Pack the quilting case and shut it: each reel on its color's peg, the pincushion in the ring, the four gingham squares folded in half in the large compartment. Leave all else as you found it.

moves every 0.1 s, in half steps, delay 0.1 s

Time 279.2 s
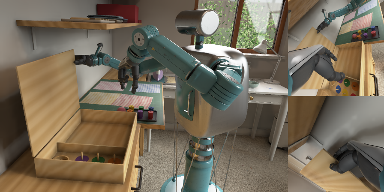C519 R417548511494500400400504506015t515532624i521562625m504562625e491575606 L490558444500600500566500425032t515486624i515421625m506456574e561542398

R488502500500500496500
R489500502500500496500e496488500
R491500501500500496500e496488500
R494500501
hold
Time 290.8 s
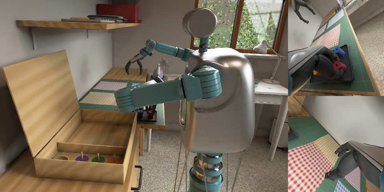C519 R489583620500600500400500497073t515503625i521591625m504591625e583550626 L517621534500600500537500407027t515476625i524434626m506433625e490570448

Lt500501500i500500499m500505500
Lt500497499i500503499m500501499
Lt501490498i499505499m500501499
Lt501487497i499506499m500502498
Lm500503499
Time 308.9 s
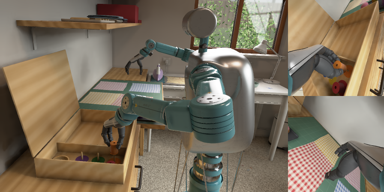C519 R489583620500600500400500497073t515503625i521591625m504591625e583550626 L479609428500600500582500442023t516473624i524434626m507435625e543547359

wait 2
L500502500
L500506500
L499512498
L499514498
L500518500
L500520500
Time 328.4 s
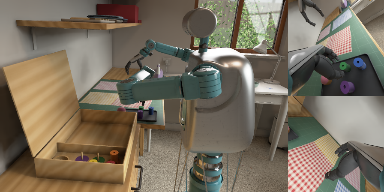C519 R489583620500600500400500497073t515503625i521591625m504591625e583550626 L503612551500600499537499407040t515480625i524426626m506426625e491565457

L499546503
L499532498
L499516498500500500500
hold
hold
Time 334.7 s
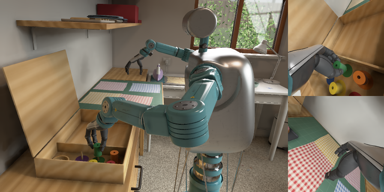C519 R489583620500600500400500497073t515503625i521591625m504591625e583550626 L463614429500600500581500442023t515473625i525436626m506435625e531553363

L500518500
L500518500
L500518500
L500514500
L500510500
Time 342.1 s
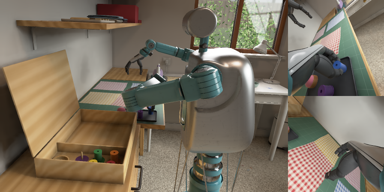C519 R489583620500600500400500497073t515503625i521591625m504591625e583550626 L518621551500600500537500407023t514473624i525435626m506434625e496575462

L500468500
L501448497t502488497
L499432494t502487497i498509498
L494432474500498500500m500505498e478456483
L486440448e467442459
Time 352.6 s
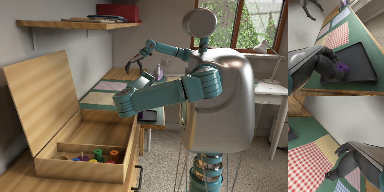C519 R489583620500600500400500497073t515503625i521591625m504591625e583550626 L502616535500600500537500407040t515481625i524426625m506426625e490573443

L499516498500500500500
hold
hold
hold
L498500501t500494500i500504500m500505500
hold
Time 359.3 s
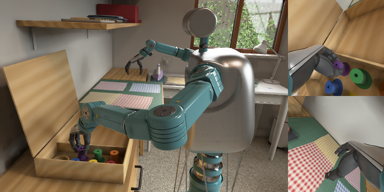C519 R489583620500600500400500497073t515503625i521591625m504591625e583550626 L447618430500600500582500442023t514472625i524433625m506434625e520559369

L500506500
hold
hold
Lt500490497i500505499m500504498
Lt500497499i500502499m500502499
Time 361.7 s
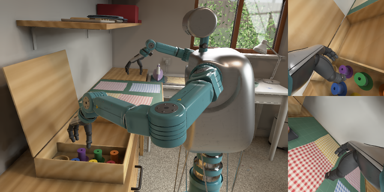C519 R489583620500600500400500497073t515503625i521591625m504591625e583550626 L447608432500600500581500441066t515493625i524413625m507413625e520557369

L517460580500514500500
L519474591500516500500e457500530
L521488595500518500500
L525496597500518500500
L525500597500518500500
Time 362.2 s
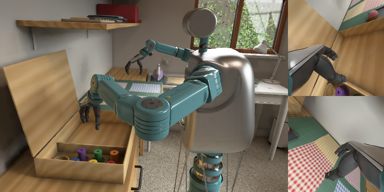C519 R489583620500600500400500497073t515503625i521591625m504591625e583550626 L453600455500600500572500430069t515495625i524411625m507411625e511557376

L525502597500520500500
L523502598502520499500
L523500598502518499500
L525500597500518500500
L525500597500520500500e460504570
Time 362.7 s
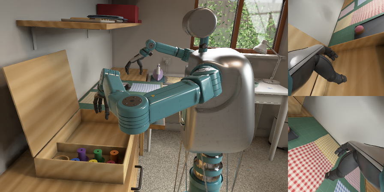C519 R489583620500600500400500497073t515503625i521591625m504591625e583550626 L460600481500600500559500419069t515495625i524411625m507411625e498561391

L523500598501520502500e462500573
L523500598501518502500
L525502597500518500500
L525500597502518499500
L525500597502518499500
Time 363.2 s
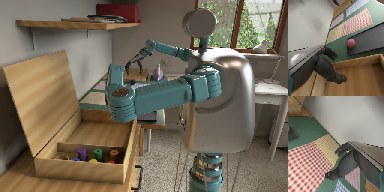C519 R489583620500600500400500497073t515503625i521591625m504591625e583550626 L466600507500600499543499410069t515495625i524411625m507411625e489562412

L525502597501518502500
L522508596501518502500
L517514597500516500500e499498589
L514524594500512500500e505502588
L511532589501508502500e512510583
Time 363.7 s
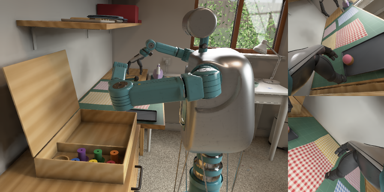C519 R489583620500600500400500497073t515503625i521591625m504591625e583550626 L472602533501600499528499404069t515495625i524411625m507411625e486563437

L507538568e513516562
L503540540503502501500
L501536518
L500528504
L500516500
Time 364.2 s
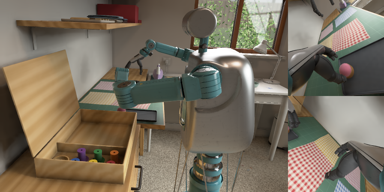C519 R489583620500600500400500497073t515503625i521591625m504591625e583551626 L474612546500600500525500403069t515495625i524411625m507411625e489566451

hold
hold
hold
L500504500
L501510497
L501518497
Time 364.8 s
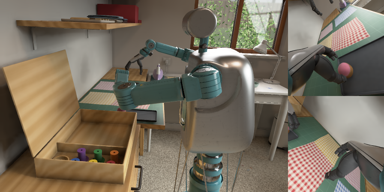C519 R489583620500600500400500497073t515503625i521591625m504591625e583550626 L474614546500600500525500403069t515495625i524411625m507411625e490568451

L501522497
L499528498
L499530498
L500528500
L500522500
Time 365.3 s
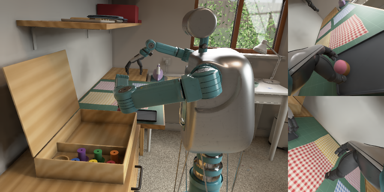C519 R489583620500600500400500497073t515503625i521591625m504591625e583550626 L474621546500600500525500403069t515495625i524411625m507411625e491571451

L500516500
L500510500
hold
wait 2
Lt500496500i500506500m500505500
hold
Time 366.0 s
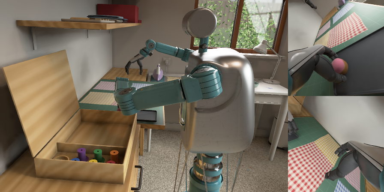C519 R489583620500600500400500497073t515503625i521591625m504591625e583550626 L474624546500600500525500403069t515495625i524411625m507411625e491573451

Lt500496500i500506500m500505500
Lt500496500i500505500m500505500
Li500505500m500505500
Lt500496500i500505500m500505500
Lt500496500i500505500m500505500
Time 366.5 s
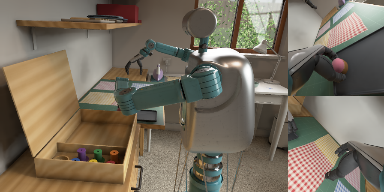C519 R489583620500600500400500497073t515503625i521591625m504591625e583550626 L474624546500600500525500403056t515490625i524420625m507418625e491573451

Lt500496500i500505500m500505500
Lt500496500i500505500m500505500
Lt500501500i500499500m500502500
Lt501495500i499501500
Lt501489499i499504500m500503499
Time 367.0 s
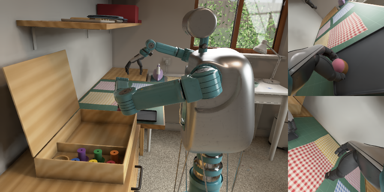C519 R489583620500600500400500497073t515503625i521591625m504591625e583550626 L474624546500600500525500403050t515488625i524424625m507424626e491573451

Lt501485498i499507499m499505498
Lm499506498
Lt500486498i499509499m500508498
hold
hold
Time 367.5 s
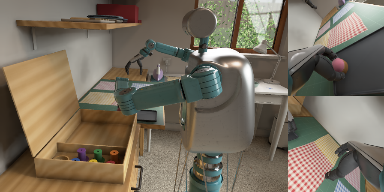C519 R489583620500600500400500497073t515503625i521591625m504591625e583550626 L474624546500600500525500403046t515486624i524424626m506424625e491573451

L500486500
L500470500
L500448500
L499432498e489460497
L495424484e485456486
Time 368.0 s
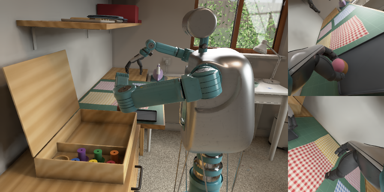C519 R489583620500600500400500497073t515503625i521591625m504591625e583550626 L474616546500600501526500403046t515486624i524425626m507425625e490570451

L490426467
L483436447
L477448433
L473468423500502500500
L471486415499504498500
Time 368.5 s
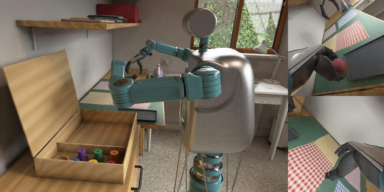C519 R489583620500600500400500497073t515503625i521591625m504591625e583550626 L469599533500600501525501403046t515486624i524425626m507425625e486562441

L469498412497504499500
L467500413498504501500e505498425
L467500413500504500500e509496428
L469502412499504498500e512498430
L469502412
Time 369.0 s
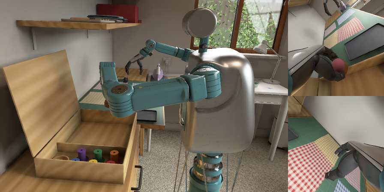C519 R489583620500600500400500497073t515503625i521591625m504591625e583550626 L461598509500600500522500402046t515486624i524425626m507425625e487561420

L469502412500504500500
L466500411500504500500
L466502411
L469502412499504498500
L469502412
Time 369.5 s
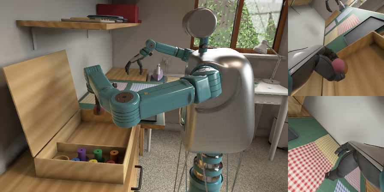C519 R489583620500600500400500497073t515503625i521591625m504591625e583550626 L452598485500600501519501402046t515486624i524425626m507425625e492562404

L467500413498504501500
L467500413e520488463
L469502412500502500500
L469500412500504500500
L469502412499504498500
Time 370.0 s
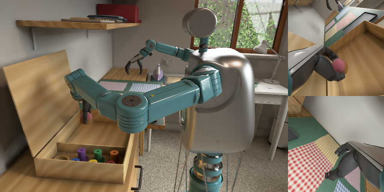C519 R489583620500600500400500497073t515503625i521591625m504591625e583550626 L443599462500600501516501401046t515486624i524425626m507425625e497561393

L467502413499504498500
L466500411
L469502412498502501500
L468508414498502501500
L471520419
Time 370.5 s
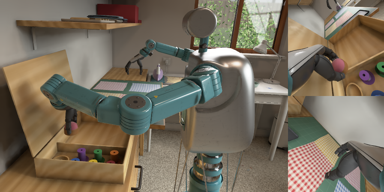C519 R489583620500600500400500497073t515503625i521591625m504591625e583550626 L434599438500600500513500401046t515486624i524425626m507425625e499560389

L473538430500502500500
L478556443
L487562466
L495558487e497512511
L498544497e497508506
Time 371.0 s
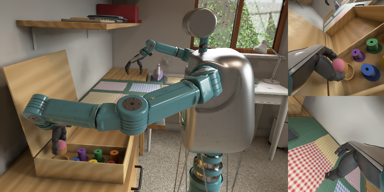C519 R489583620500600500400500497073t515503625i521591625m504591625e583550626 L428612423500600501511501401046t515486624i524425626m507425625e497563393

L500526500498500501500
L500514500
hold
hold
hold
L500502500
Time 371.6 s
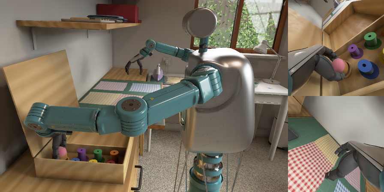C519 R489583620500600500400500497073t515503625i521591625m504591625e583550626 L428617423500600500511500401046t515486624i524425626m507425625e497564394

L498504501
L499506503
L499510503t501485498i500508498m499506499
L500512500
L500514500
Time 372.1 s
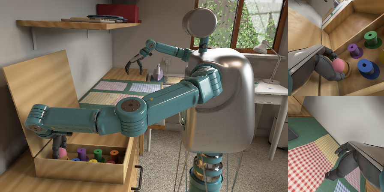C519 R489583620500600500400500497073t515503625i521591625m504591625e583550626 L428619423500600500511500401046t515486624i524425625m506425625e497565395

L501514502
L501512502
L498510501
L498510501
L500506500
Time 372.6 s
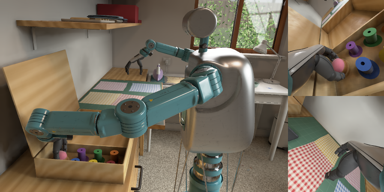C519 R489583620500600500400500497073t515503625i521591625m504591625e583550626 L428622423500600500511500401046t515486624i525425625m506425625e497566396

L501504497
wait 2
Lt501493500i499504500m500503500
Lt500499500i500500501m500500501
Lt500501500i500499500m500499500
Lt500501500i500498500m500498500
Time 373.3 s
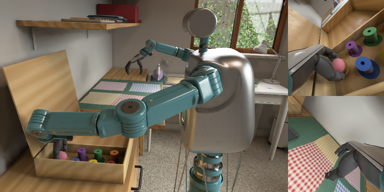C519 R489583620500600500400500497073t515503625i521591625m504591625e583550626 L428623423500600501511501401048t515487625i524424626m506425625e497567396

Lt500502500i500498499m500497500
L500504500t500502500i500497500m500496500
Lt500504500i500494500m500491501
Lt500502500m500490501
Lt501500500m501490501
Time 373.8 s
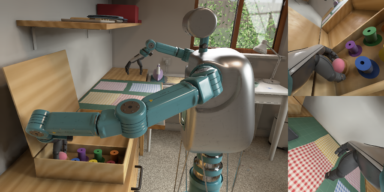C519 R489583620500600500400500497073t515503625i521591625m504591625e583550626 L428623423500600500511501401054t515490625i525420625m506422625e497567396

Li499499500m501498500
Lm500502500
hold
Lt500498500
hold
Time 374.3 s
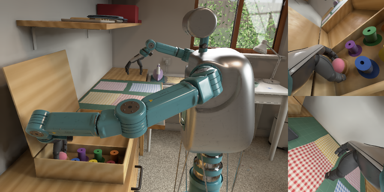C519 R489583620500600500400500497073t515503625i521591625m504591625e583550626 L428623423500600500511500401059t515491625i524417625m506416626e497567396

hold
R501502490t500505500i500495500m500494500 L500486500
R500504477500502500500t500511500i500489500m500489500 L500470500
R498504462500506500500t500511500i500488500m500488500 L500448500
R499506447500506500500t500511500i500490500m500493500 L501430502t500501500
R500508437500508500500t500503500i500495500m500495500 L508422509500494500500
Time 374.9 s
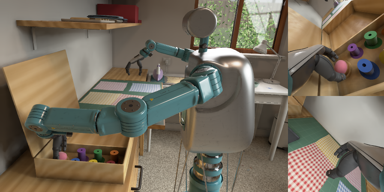C519 R489583615500600500400500499055t515511625i521581626m504581625e582551626 L428617423500600500511500401058t515489625i524417625m506416626e497564394

R500508433500508500500t500502500i500497500m500497500 L518422522500488500500
R500508428500508500500m500499500 L530430538500482500500
R500508428500508500500t501507499i500494499m500497499 L537442550500476500500e532480456
R498508429500508500500t500501500i500499500m500499500 L542464559502472499500
R499508431500508500500t500501500i500501500 L544480562502468499500
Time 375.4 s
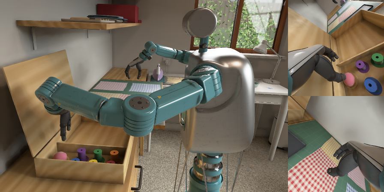C519 R488585597500600501400500507044t515517624i521575625m504577625e577554626 L434598431499600499524499403058t515490625i524417625m506416626e503558384

R500510428499508498500 L543494565502468499500
R500510428499508498500 L541496566502468499500
R500508428500508500500 L541496566502466499500
R499508431500508500500 L543496565502466499500
R498508429500508500500e436516475 L543496565502468499500
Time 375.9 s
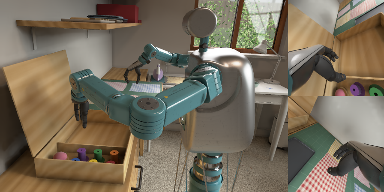C519 R488588578500600500401500515042t515518624i521575625m504576625e564560622 L445595448500600499552499415058t515490625i524417625m506416626e508557379

R500508428500508500500 L541496566502468499500
R500508428500508500500 L541496566502466499500e478500522
R501508430500508500500 L541498566502466499500e472498531
R500510428500508500500 L540498564500466500500
R498510429500508500500e435504452 L540496564500466500500
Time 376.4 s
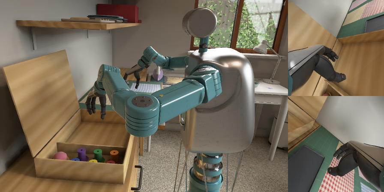C519 R487590558500600500403500522042t515518624i521576625m504576625e546564614 L457594466500600500576500434058t515490625i524417625m506416626e503557384

R498508429500508500500e438484453 L541496566502466499500
R499506431500508500500e440472454 L540496564502468499500
R501508439500508500500e450472458 L535496556500472500500
R499508452500506500500e461476465 L529498546500476500500
R499504466e474480476 L521500532500482500500
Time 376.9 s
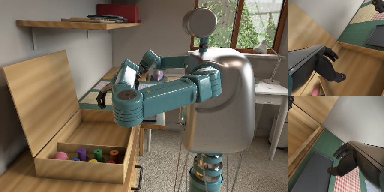C519 R487592540500600501405500530042t515518624i521576625m504576625e529561601 L468593482500600500591500460058t515490625i524417625m506416626e493559400

R501502478498502501500e484486484 L512500521500490500500
R500500488 L506500510500496500500
L502500503
hold
hold
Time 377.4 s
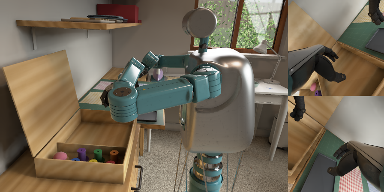C519 R487593535499600500405499532042t515518624i521576625m504576625e525558597 L471593487500600500595500468058t515490625i524417625m506416626e490559407

B500499500
B500495501
B500487503
B501478504
B501469505
B501461506
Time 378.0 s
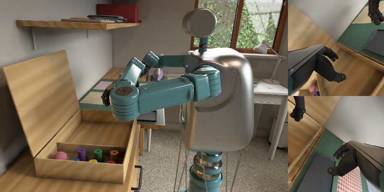C519 R487593539499600500405499531042t515518624i521576625m504576625e525558602 L472593491500600500595500469058t515490625i524417625m506416626e491559412

B502454508
B502448509
B502443510
B502439511
B502436512
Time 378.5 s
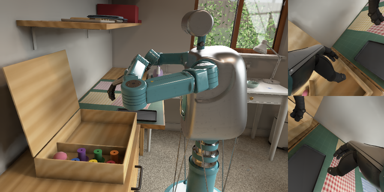C519 R490593562499600500404499528042t515518624i521576625m504576625e526558627 L476593514500600500596500472058t515490625i524417625m506416626e498559435

B503434512
B503433512
B503434511
B502436511
B502439511
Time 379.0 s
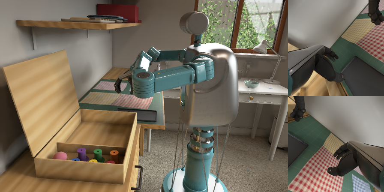C519 R492593594499600500403499524042t515518624i521576625m504576625e525558660 L480593546500600500597500476058t515490625i524417625m506416626e506559468

B502443510
B502448509
B502455508
B501462507
B501470505
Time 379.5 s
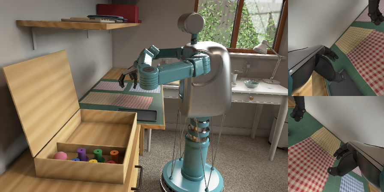C519 R493593621499600500402500520042t515518624i521576625m504576625e523558688 L483593572500600500598500480058t515490625i524417625m506416626e511559495

B501478504
B500487502
hold
R501500497502500499500
hold
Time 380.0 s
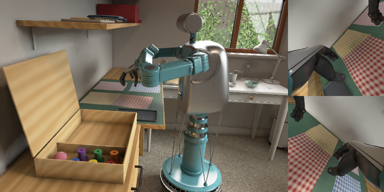C519 R493593630499600500402500519042t515518624i521576625m504576625e522558698 L483593581500600500598500481058t515490625i524417625m506416626e513559504

hold
R501500502
hold
hold
R500502500t500501500m500499500 L500502500m500501500
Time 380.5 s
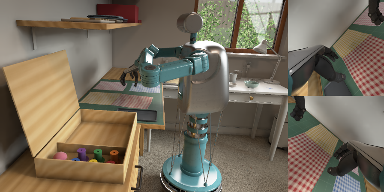C519 R493593630500600500402500519042t515518624i521576625m504576625e522558697 L483593581500600500598500481058t515490625i524417625m506416626e513559504

R501510502t500502500i500499500 L501510502t500494500i500506500m500507500
R501520502t500509499i500495499m500497499e503496505 L501520502t500489500i500511500m500511500
R500534504t500502500i500499500m500499500e505494509 L500532504t500496500i500502500m500502499
R500544504t501508498i500494499m500496499e506506510 L500544504i500501500m500502500
R501554506t500498500i500500501m500499500e511522510 L501556506t500497500i500503500m500503500
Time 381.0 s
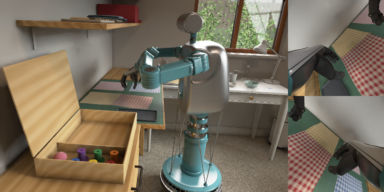C519 R493598631500600501402500519035t515523624i521573625m504574625e523558698 L483598582500600500598500481045t515483625i524423626m506423625e513562504

R501560506e512530509 L501562506t500497500i500503500m500503500
R501562506e512532509 L501562506t500492499i500505499m500504499
R501564506e512532509 L501564506t500497500i500502500m500502500
R500564504 L500564504t500496499i500503499m500503499
R501562502 L501562502t500501500i500500501m501500500
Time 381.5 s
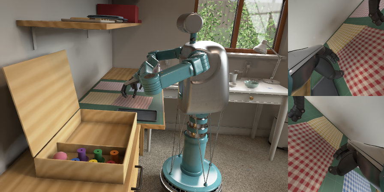C519 R493615632500600500402500519036t515522624i521573626m504573625e526565700 L484615583500600500598500481036t515478624i524427625m506427625e515570505

R501554502 L500552500
R500542500 L500544500i500499500
R500530500 L500530500
R500520500 L501520502
L500510500m499500500
